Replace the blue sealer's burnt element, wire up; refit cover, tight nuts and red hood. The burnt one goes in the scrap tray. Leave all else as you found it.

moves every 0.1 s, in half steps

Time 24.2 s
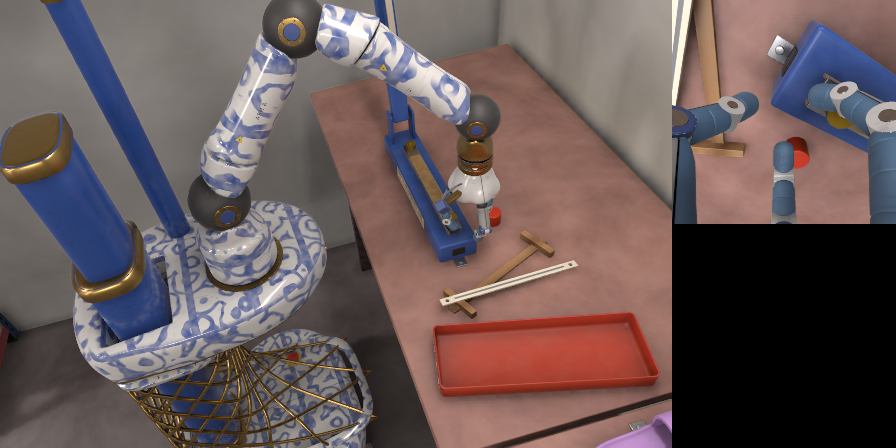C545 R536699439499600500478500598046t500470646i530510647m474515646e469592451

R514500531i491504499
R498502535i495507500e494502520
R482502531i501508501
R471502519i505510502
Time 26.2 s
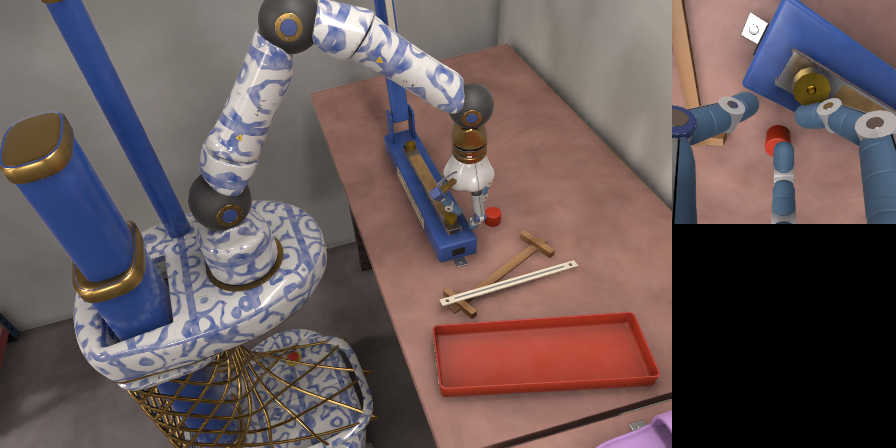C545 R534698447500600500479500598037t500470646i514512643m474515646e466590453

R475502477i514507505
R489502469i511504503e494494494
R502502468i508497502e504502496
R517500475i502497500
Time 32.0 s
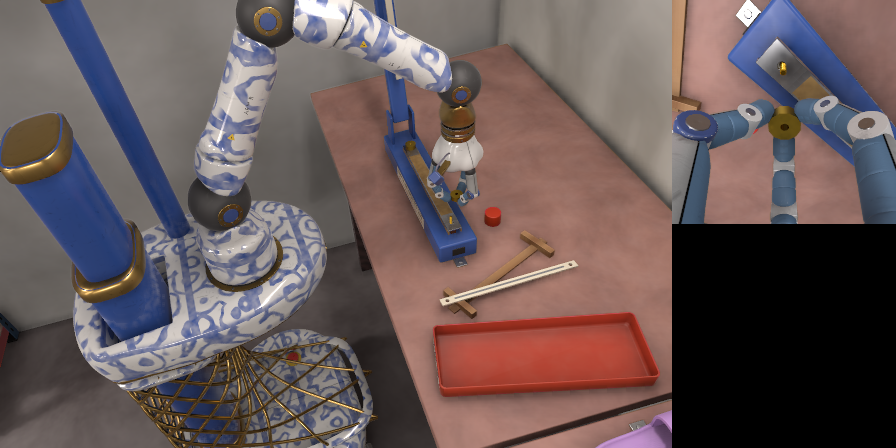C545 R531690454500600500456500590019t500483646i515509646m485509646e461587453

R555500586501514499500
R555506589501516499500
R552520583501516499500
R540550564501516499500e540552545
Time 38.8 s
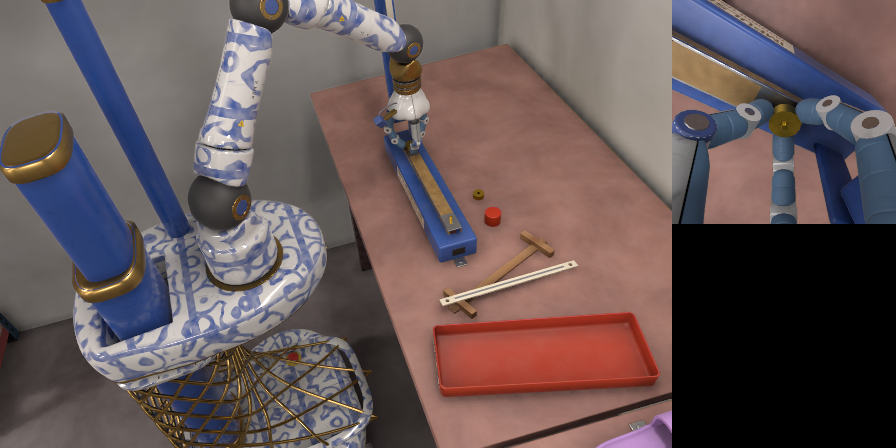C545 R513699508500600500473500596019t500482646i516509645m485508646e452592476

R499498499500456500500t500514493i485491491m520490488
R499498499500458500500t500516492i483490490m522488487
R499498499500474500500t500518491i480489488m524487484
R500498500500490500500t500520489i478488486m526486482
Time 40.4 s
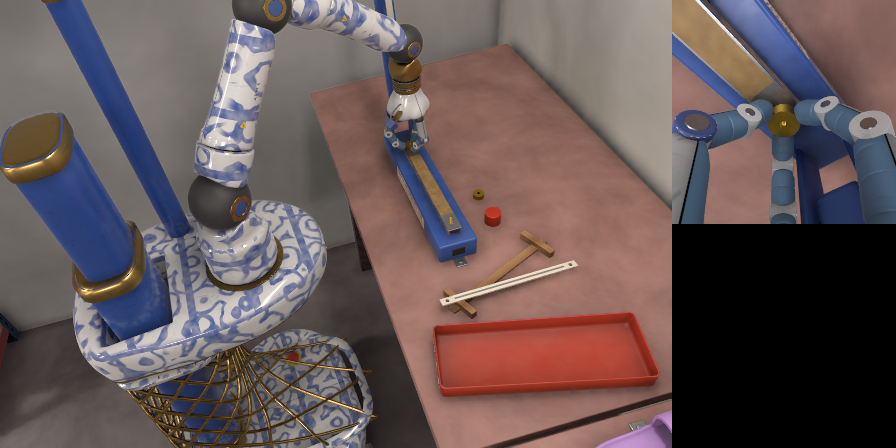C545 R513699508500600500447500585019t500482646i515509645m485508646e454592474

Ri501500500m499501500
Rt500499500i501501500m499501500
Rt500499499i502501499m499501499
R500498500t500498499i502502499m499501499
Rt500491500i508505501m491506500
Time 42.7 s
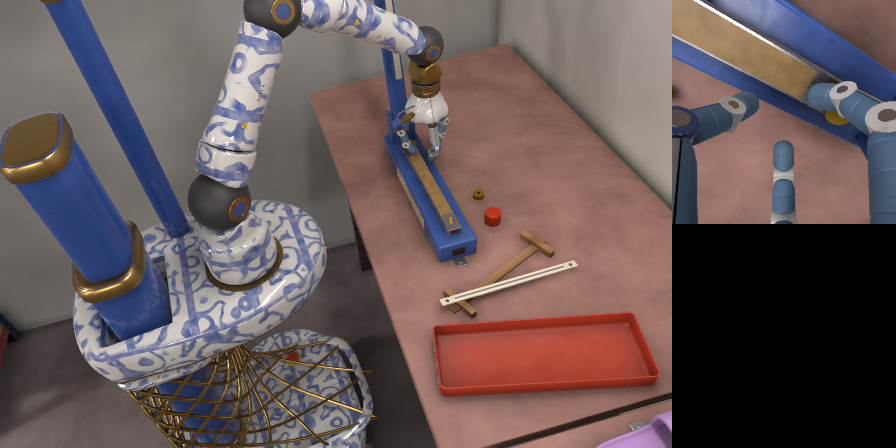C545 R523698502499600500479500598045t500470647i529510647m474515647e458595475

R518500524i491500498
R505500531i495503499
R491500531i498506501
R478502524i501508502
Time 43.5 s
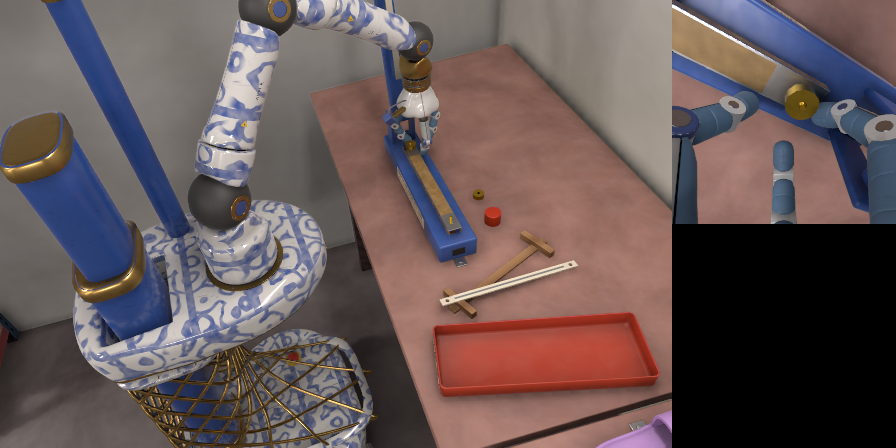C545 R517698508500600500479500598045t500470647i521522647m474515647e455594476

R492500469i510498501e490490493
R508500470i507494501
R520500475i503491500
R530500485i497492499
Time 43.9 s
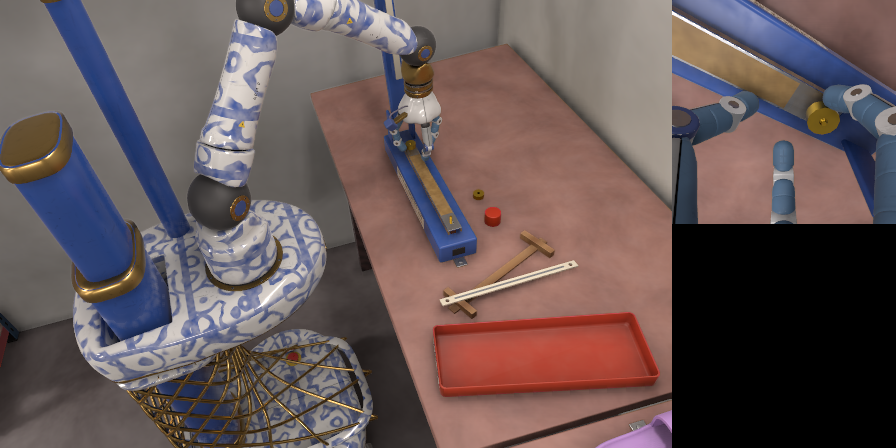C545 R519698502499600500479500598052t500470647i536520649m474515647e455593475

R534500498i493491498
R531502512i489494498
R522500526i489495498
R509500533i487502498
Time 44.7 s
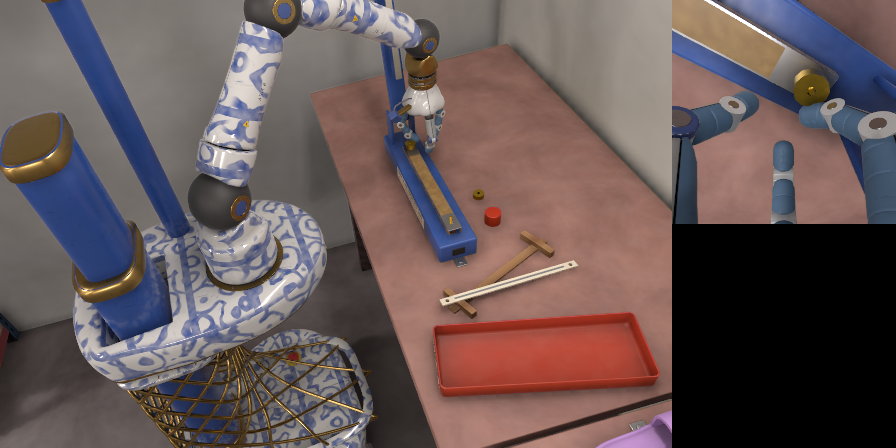C545 R520698509500600500479500598038t500470647i516514644m474515647e457596478

R471502487i510506504
R481500477i510505503
R492500469i511499503
R508502468i509495502
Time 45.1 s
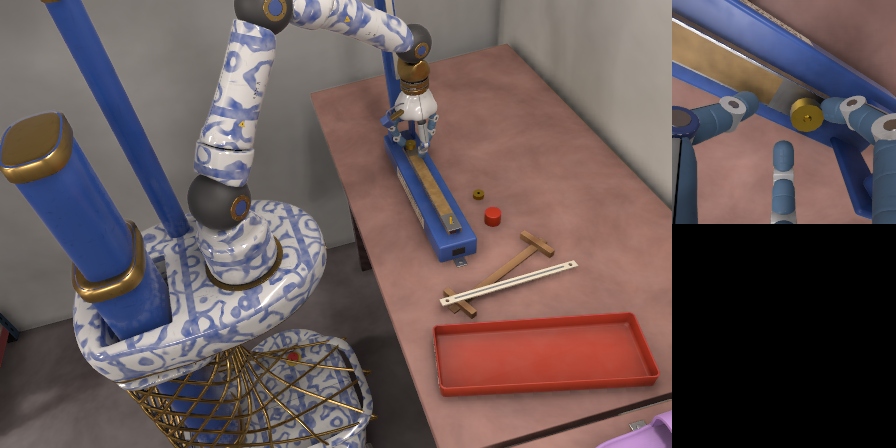C545 R517698505500600500479500598049t500470647i528525648m474515647e454593475

R522500474i505492500
R530500485i498492499
R534500498i493491498
R529500513i489494498
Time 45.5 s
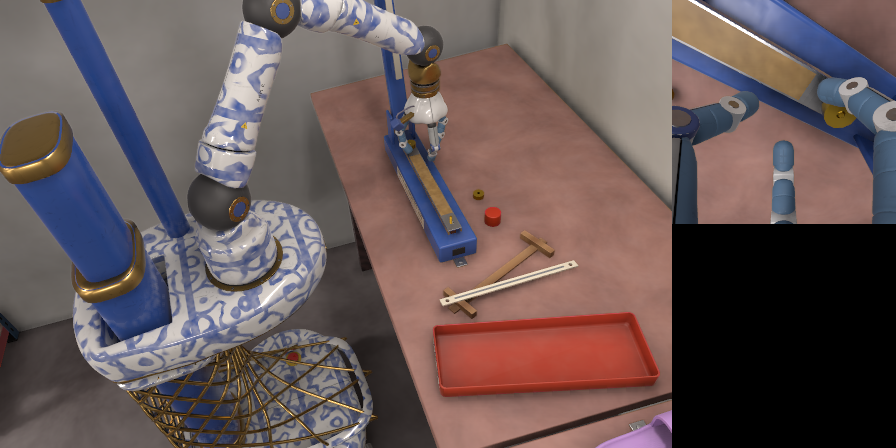C545 R522698502499600500479500598050t500470647i537512648m474515647e457594475

R522500526i488495498
R509500533i488499498
R494500534i491505499
R478502526i497509501
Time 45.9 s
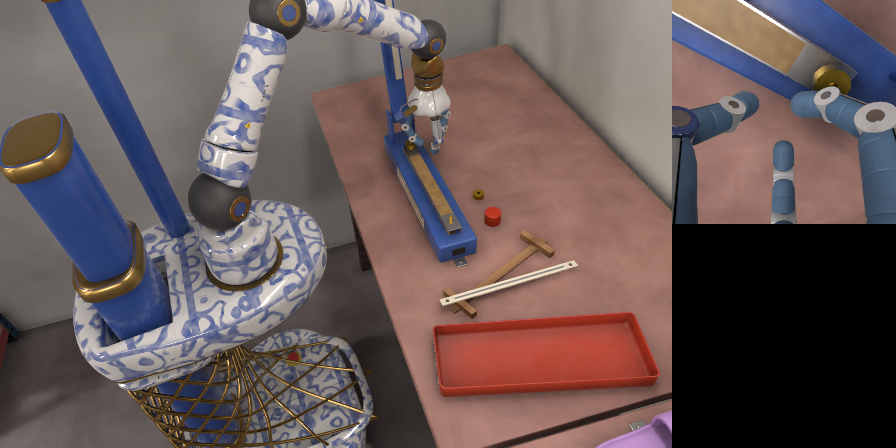C545 R523698508499600500479500598037t500470647i519504642m474515647e459597477

R470502515i503511503
R467502501i507513505
R469502488i512512505e477486497
R479504476i513509505
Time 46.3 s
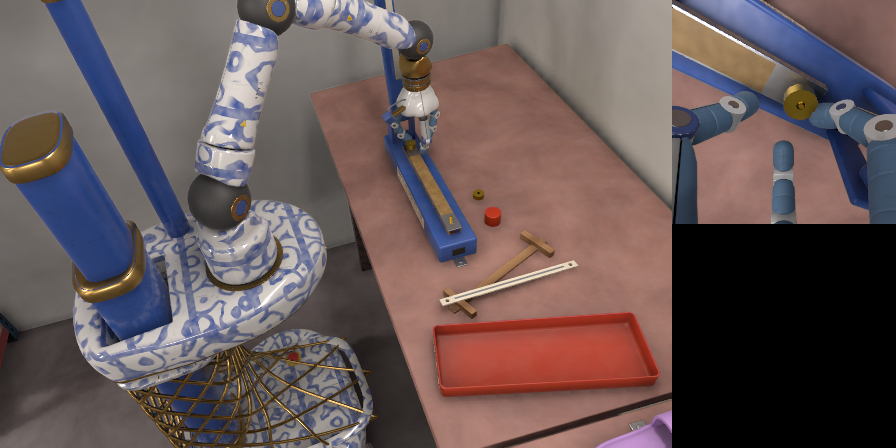C545 R517698508500600500479500598044t500470647i521521646m474515647e455594477

R493502470i512501503
R509500469
R522500476i503495500
R530500488i498495499
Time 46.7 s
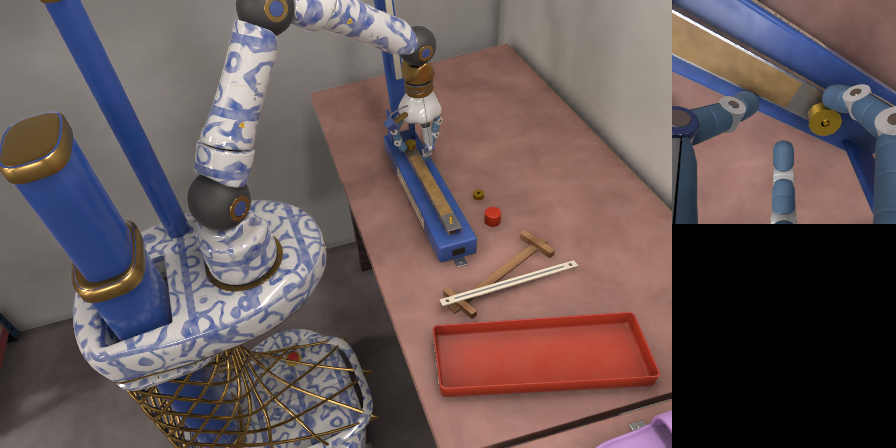C545 R519698502499600500479500598051t500470647i535520648m474515647e455593475

R534500501i494495499
R528500515i491497499
R518500527i491499499
R506500533i489504499
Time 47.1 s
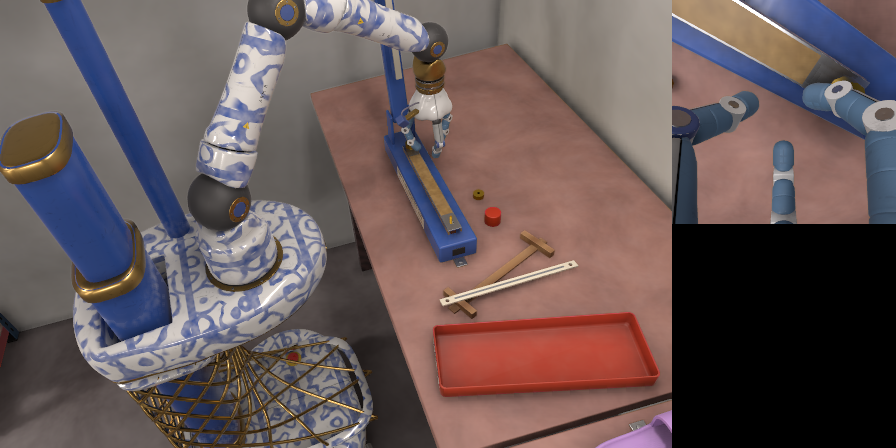C545 R525697505499600500479500598043t500470647i526507646m474515647e459596476

R491502534i493508500
R477502528i500507501
R469502516i504507502
R460502505i507505502
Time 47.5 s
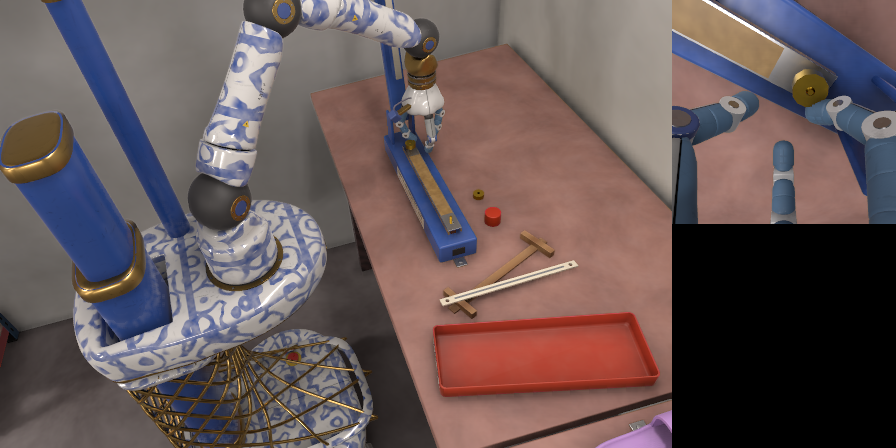C545 R520698509500600500479500598042t500470647i520517646m474515647e457596478

R449500493i506503502
R455500491i505502501
R476498495i503498501
Ri501496500
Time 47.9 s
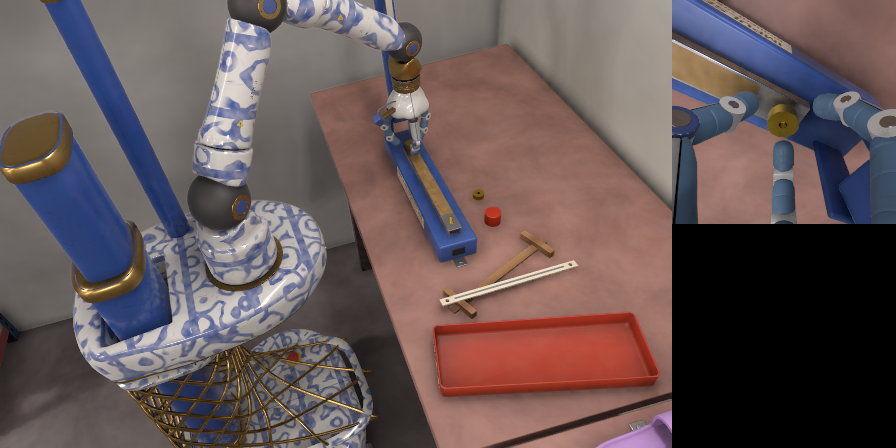C545 R513698508500600500479500598046t500470647i526518647m474515647e452592475

hold
hold
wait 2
R501502501
hold
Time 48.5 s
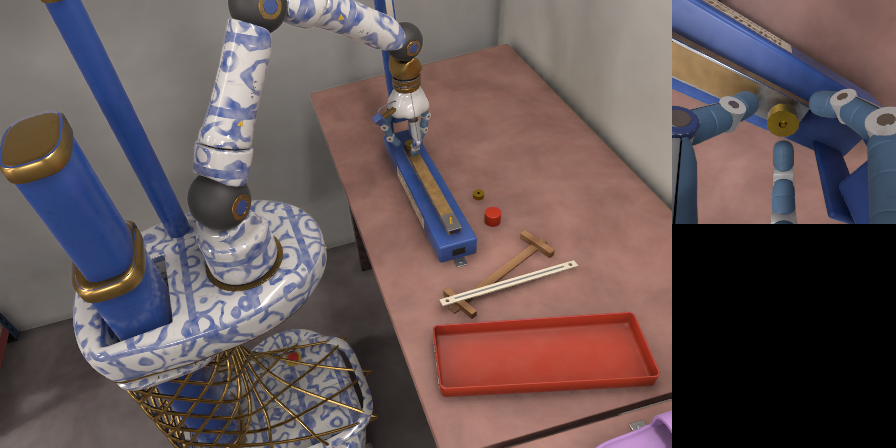C545 R513698508500600500479500598045t500470647i526515647m474515647e452592476

hold
hold
Rt500504500i497498500m503499500
Rt500506500i495497500m505498500
Rt500506500i495497500m505497500
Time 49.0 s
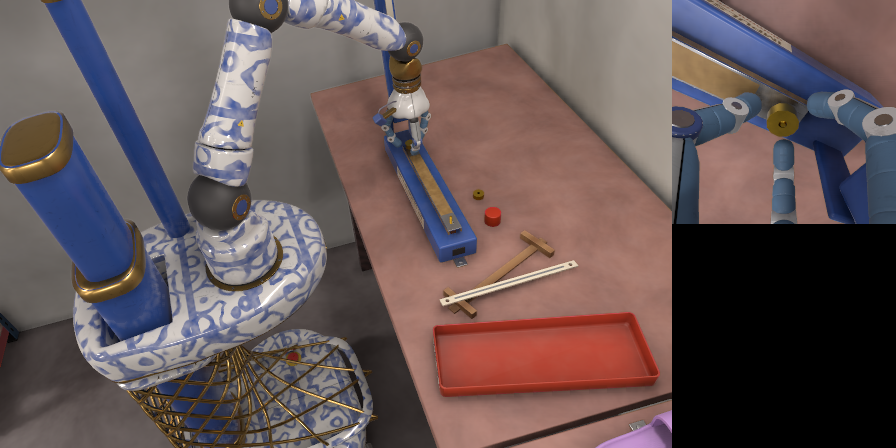C545 R513698508500600500479500598039t500473647i524514647m476514647e452592476

Rt500506500i495497500m505497500
Rt500506500i495497500m505497500
Rt500506500i495497500m505497500
Rt500506500i495497500m505497500
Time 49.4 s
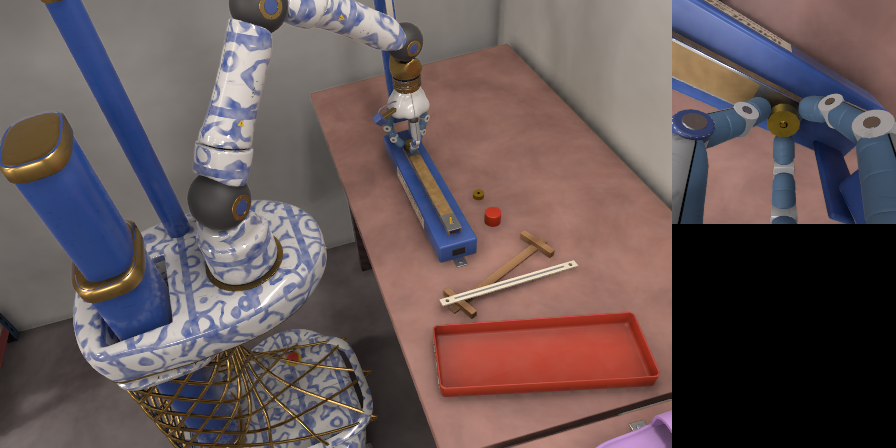C545 R513698508500600500479500598025t500480647i518510647m482510647e452592476

Rt500501499i495497499m505497499
Rt500500499i498499499m505497499
R500500500t500505498i496497498m504498498
Rt500510497i492495496m507496496
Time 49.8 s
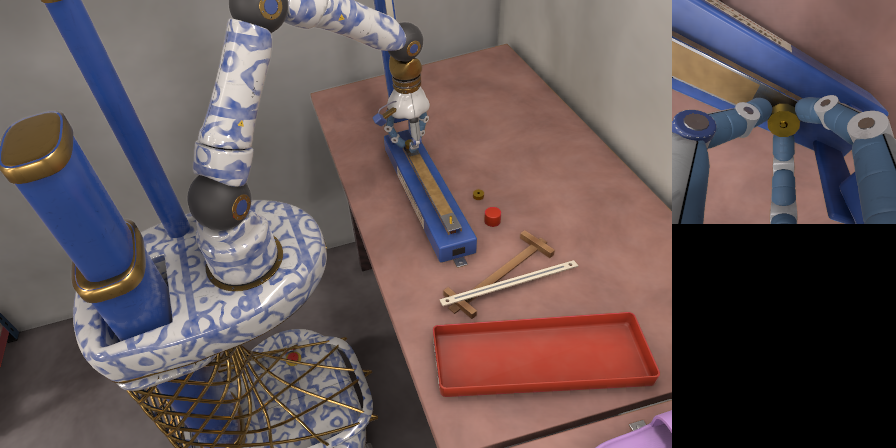C545 R513698508500600500479500598021t500481647i516509647m485509647e452592476

Ri491495496m508496496
hold
hold
R500498500500494500500m507495496
R500496500500484500500
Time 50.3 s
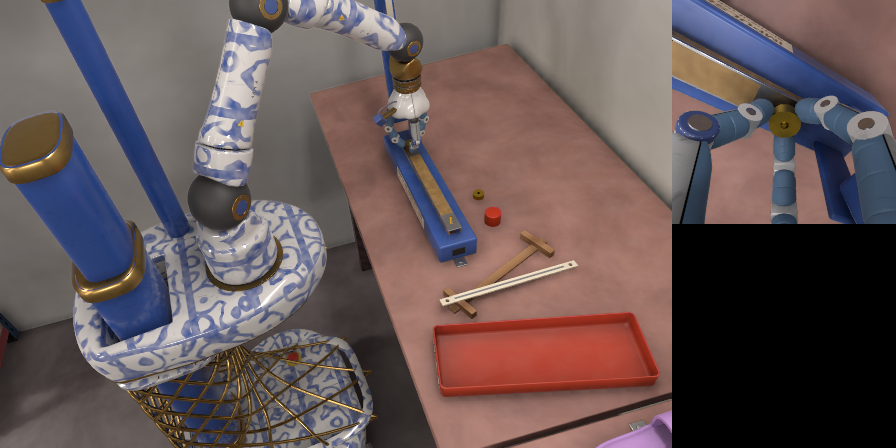C545 R513698508500600500478500597020t500483647i516509647m485509647e452592476

R500496500500476500500
R500494500500472500500
R500494500500472500500e497498497
R500492500500474500500
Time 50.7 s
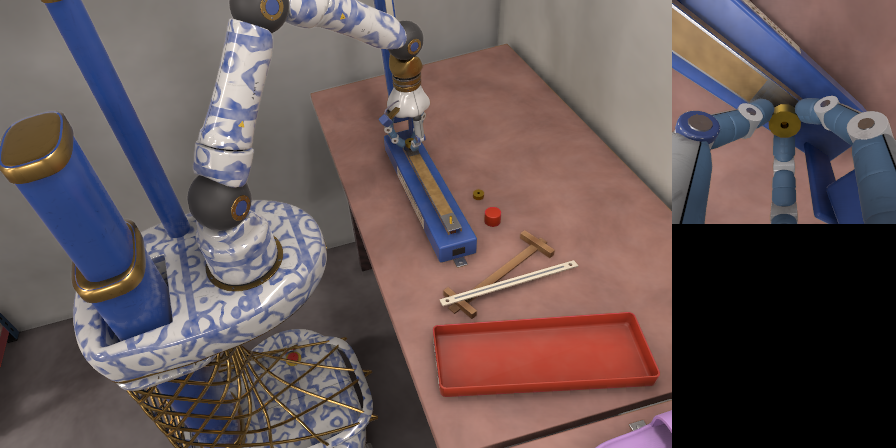C545 R513697508500600500459500591020t500483647i516509647m485509646e452592474

R500492500500480500500
R500490500
R500488500
R500486500
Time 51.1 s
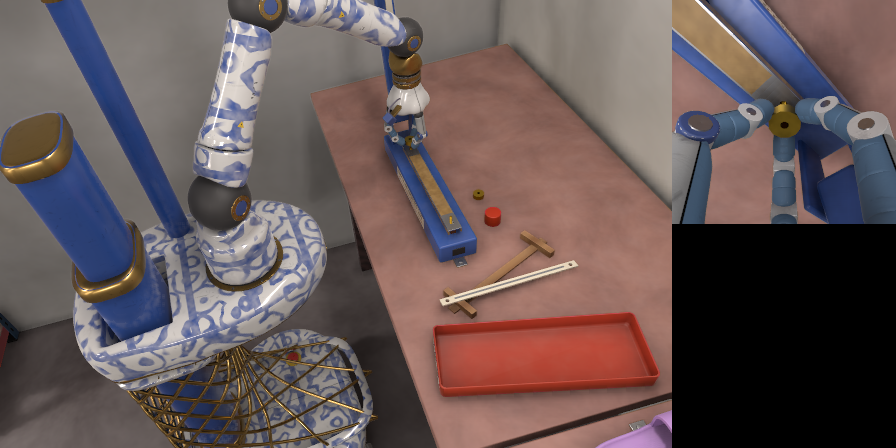C545 R513695508500600500451500587020t500483647i516509647m485509646e452591474

R500486500
R500486500
R500490500i491494496
hold
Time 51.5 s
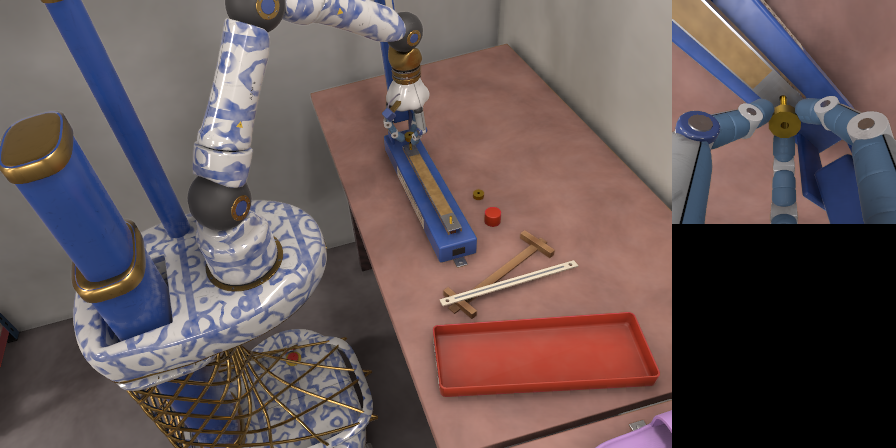C545 R513693508500600500452500587020t500483647i516509647m485509646e451590473

hold
hold
R507488499
R518478496500504500500
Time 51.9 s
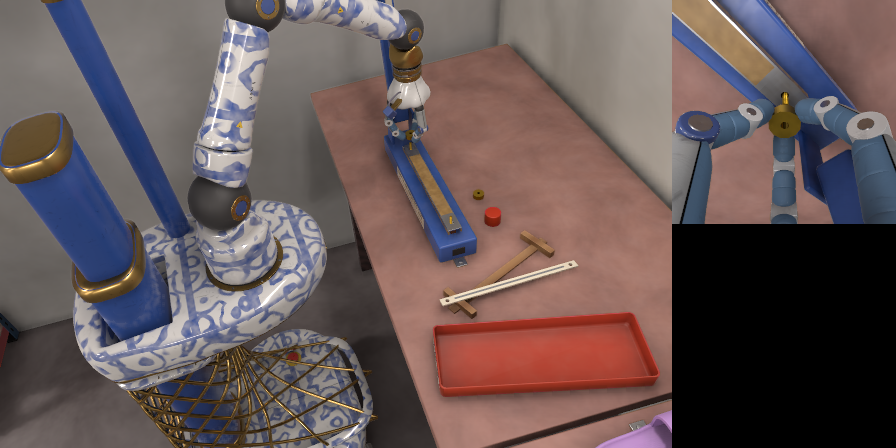C545 R514691508500600500452500588020t500483647i516509647m485509646e452590473

R547482494500510500500
R578494491500514500500
R596504488500518500500
R598514486501518499500i491493495m508495496
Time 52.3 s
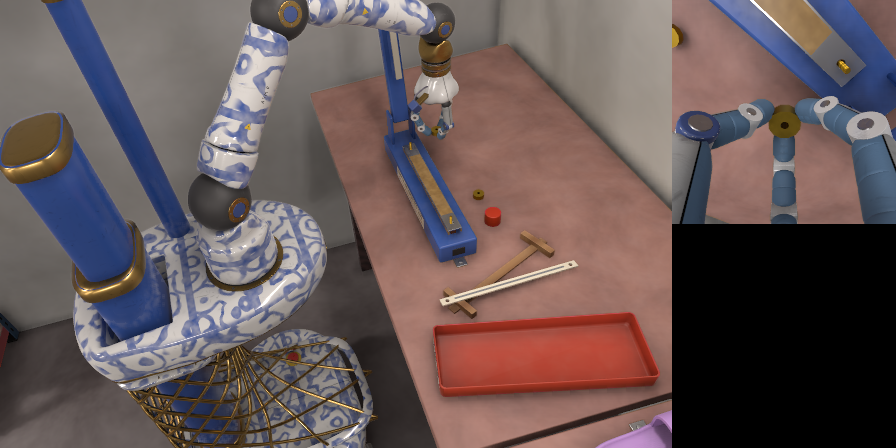C545 R531690506499600500462500593020t500483647i516509647m485509646e460596475

R581544489501520499500t500509496i490492494m509494496
R558572494501520499500t500510495i489492493m510494495e549556525
R531588498501518499500i488492493
R510586499500516497500m511493495
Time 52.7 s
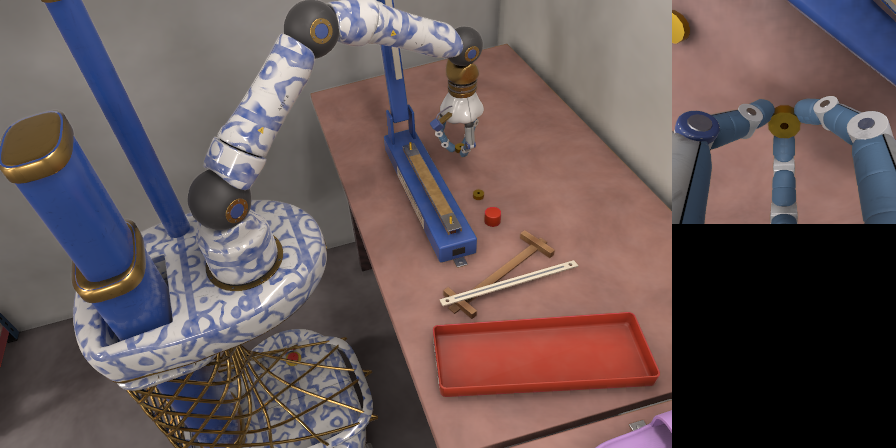C545 R541705505499600500475500597019t500483647i515509646m485509646e471608479

R500568500500512497500i489492494
R497544500
R497530500500502500500
R500520500
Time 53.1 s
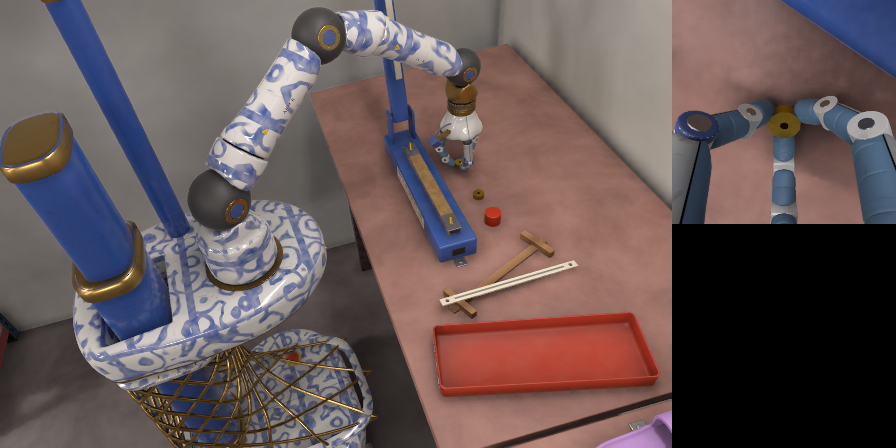C545 R541715505500600500479500598019t500483647i515509646m485509647e474612481

R500510500
hold
hold
R499502501t500508497i491494496m508495496
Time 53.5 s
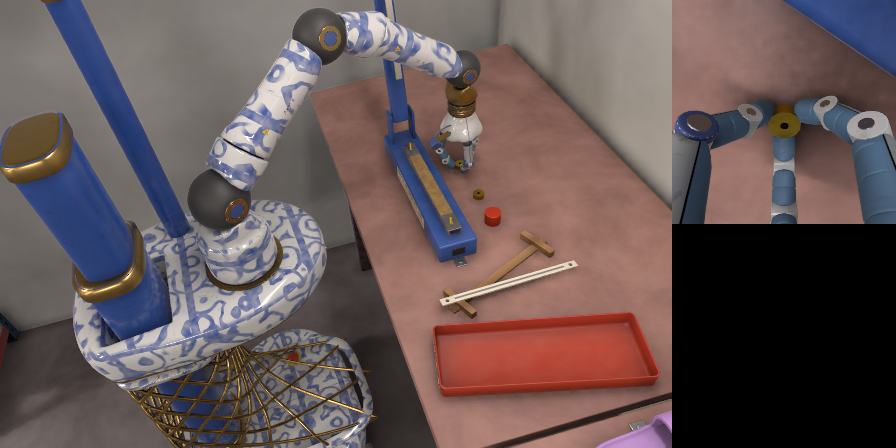C545 R541715505500600500479500598019t500483647i515509647m485509647e474613481

Rt500503499i497498499m503498499
Rt500499500i501500500m499500500
Rt500499500i501501500m499501500
Rt500498500i502501500m498501500
Rt500497500i502501500m498501500
Rt500493500i505503500m495503500
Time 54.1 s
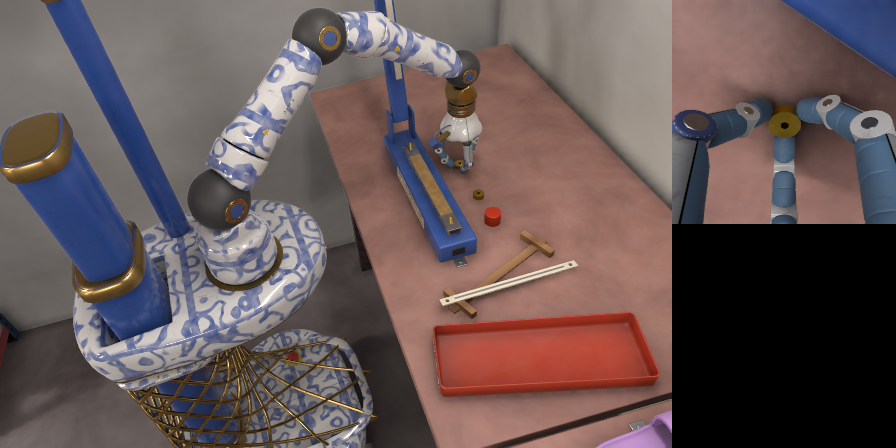C545 R541715505500600500479500598023t500481647i517510647m483510647e474613481

Rt500487500i511506500m489507500
Rt500481499i517509499m483510499
Rt500483499i516509499m484509499
Rt500488499i512507499m488507499
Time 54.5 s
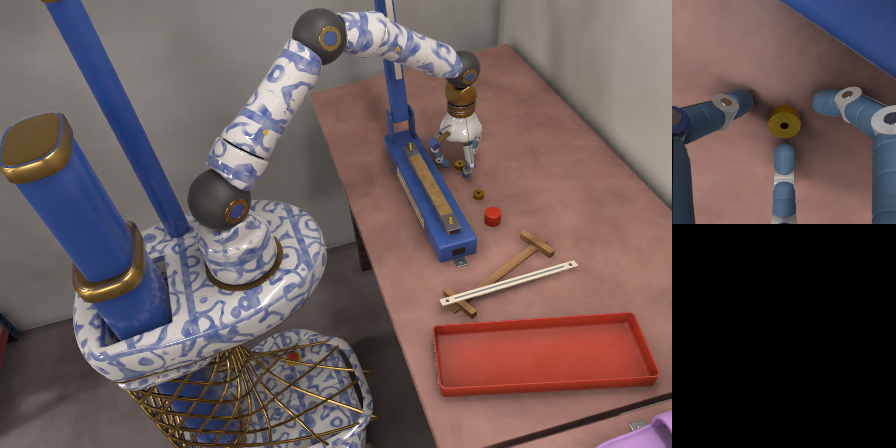C545 R541715505500600500479500598057t500463646i531518646m470518646e474613481

Rt500501501m492504500
Rt500506501i500500501m496502501
Ri494497501m499500501
Rt500501499i497498500m503498500
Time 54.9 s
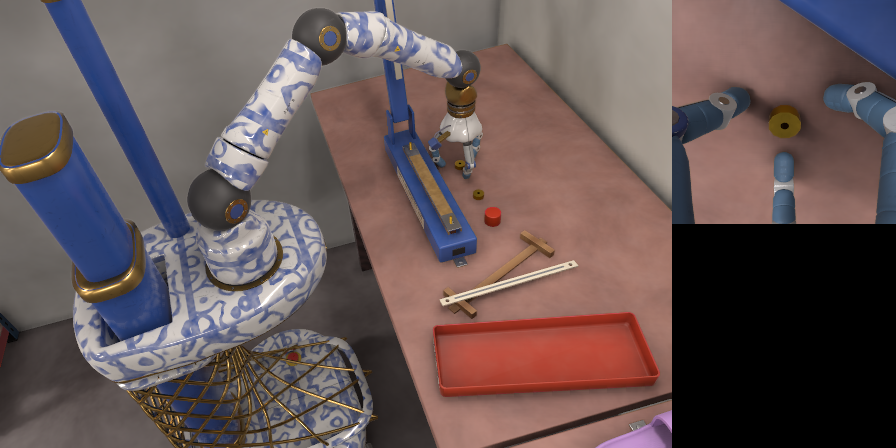C545 R541715505500600500479500598064t500464647i535520646m462522646e474613481

Rt500504499i492496499m510494499
Rt500508498i489494497m515492497
Rm513493498
Rt500507498i492495498m510495498
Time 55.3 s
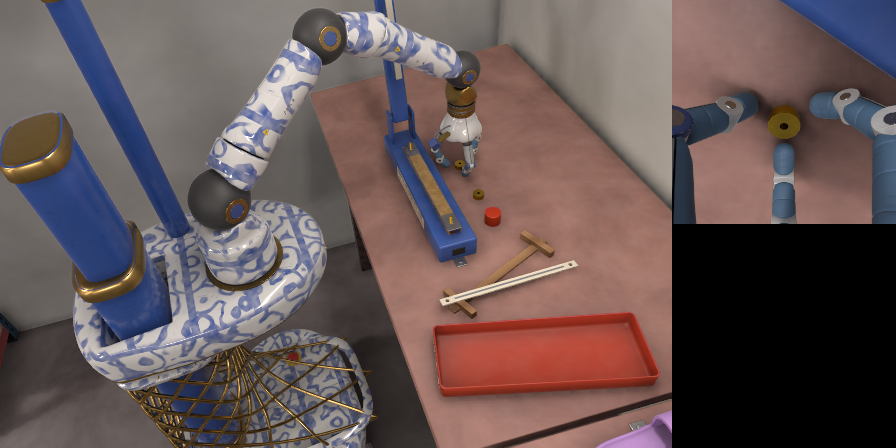C545 R541716505500600500479500598042t500471645i525514644m475514644e474613481

Rt500495502i505503503m495503503
R500496500
R500484500
R500468500500502500500
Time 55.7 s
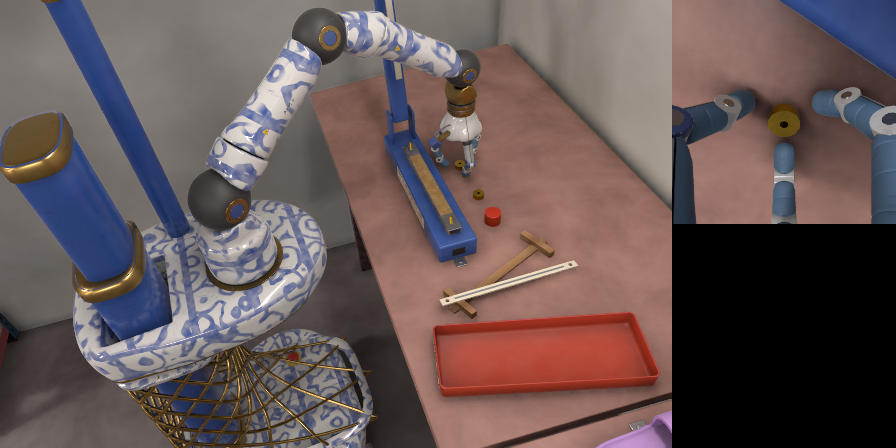C545 R541714505500600500479500598051t500466647i529517647m471517647e474612481

R500456500500508500500
R500452500500516500500
R501454499500528500500
R500454497500536500500
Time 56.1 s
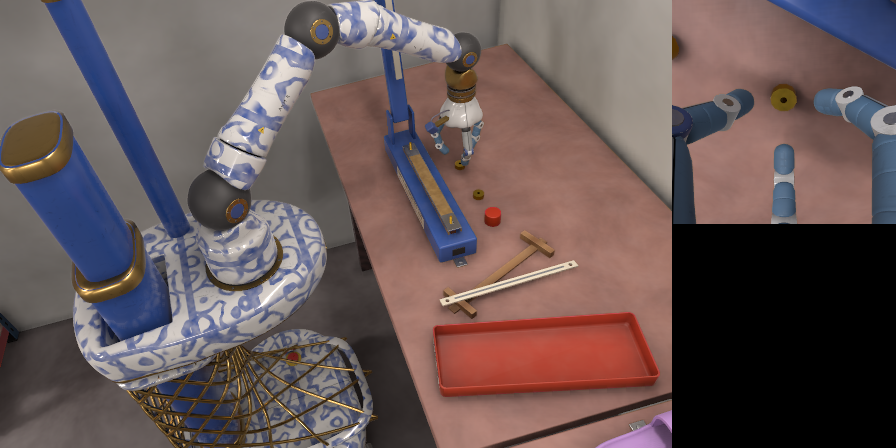C545 R541705505500600500491500600052t500466647i530517647m470517647e471608480

R497456497500538500500
R497454497500538500500e482488504
R494458491500538503500
R489462486499536501500
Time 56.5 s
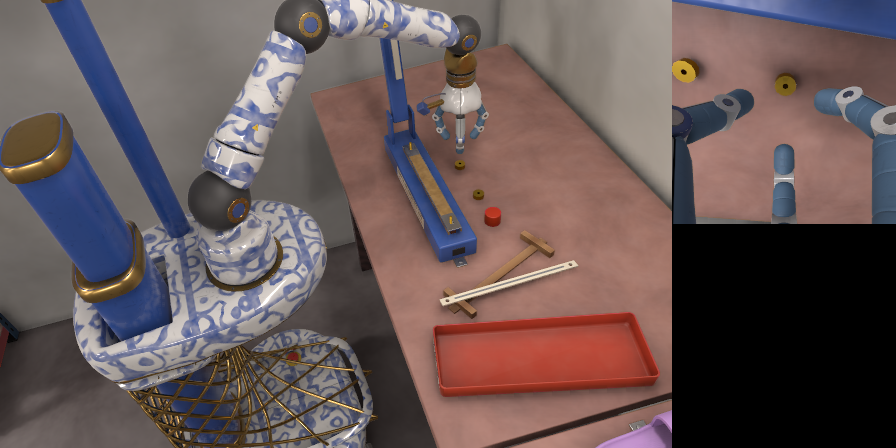C545 R540695504500600500519500598053t500466647i530517647m470517647e467605480

R488472481500538500500
R485482479500538500500
R483488474500536500500
R478494468500536500500
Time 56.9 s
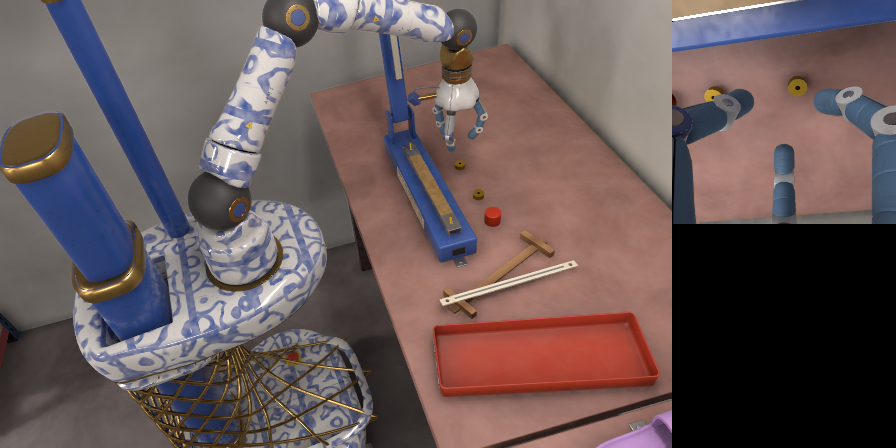C545 R537691499500600500546500589053t500466647i530517647m470517647e463601478

R474496464499538501500
R474498461499538501500
R472500460500538500500
R471500461500538500500e475480494
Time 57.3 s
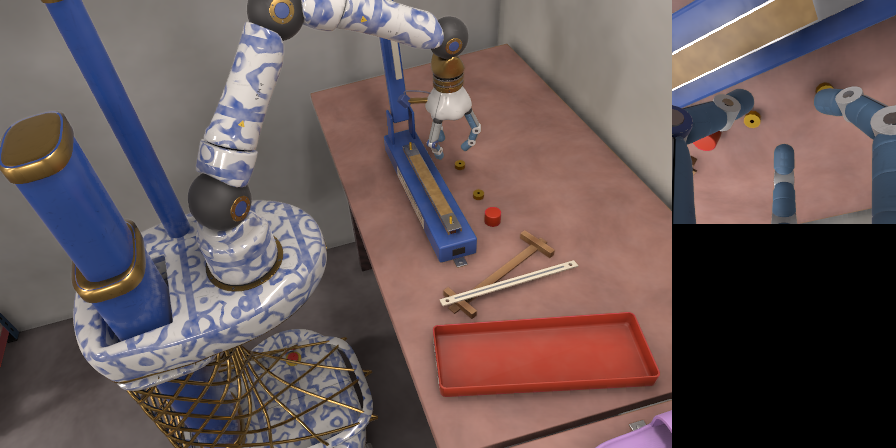C545 R532690491501600500569499573053t500466647i530517647m470517647e458595476

R471500461499538501500e476484495
R474500461499538501500e477484494
R472498460500538500500e479484490
R474500461500536500500
